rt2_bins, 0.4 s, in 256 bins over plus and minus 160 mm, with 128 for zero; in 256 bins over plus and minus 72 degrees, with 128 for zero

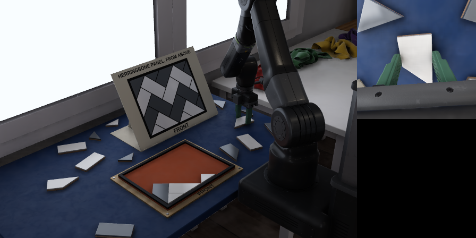R 463 -274 20, 0 0 -100, -98 20 0, 50. Base. Camera -539 1053 903, 63 -61 -47, -70 -72 -1

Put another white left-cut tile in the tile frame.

0 122 141 152 128 128 140 153 128 128 128
